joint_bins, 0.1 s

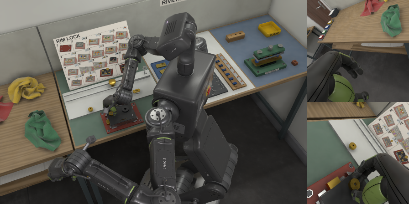R joints 75 9 -107 108 38 -98 124, 398 9 871, 0 0 -100, 94 -33 0, 15, tips 10 32 123, 24 64 125, 6 61 125, -10 43 56, -22 42 51. L joints 87 119 -74 123 95 -63 6, 300 484 1101, 0 -1 -100, -100 0 0, 36, tips 15 -21 125, 24 -72 126, 6 -72 126, -10 -40 66, -22 -39 60. Torso joints 470. Base. Camera -234 861 2169, 27 -59 -76, -92 -39 -2

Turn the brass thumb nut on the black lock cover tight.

127 126 128 126 129 126 130 1 128 128 128 128 128 128 128 128 128 128 128 128 128 128 128 128 128 128 128 128 128 128 97 128 128 128 128 128 128 128 128 128 128 128 128 128 128 128 128 128 128 128
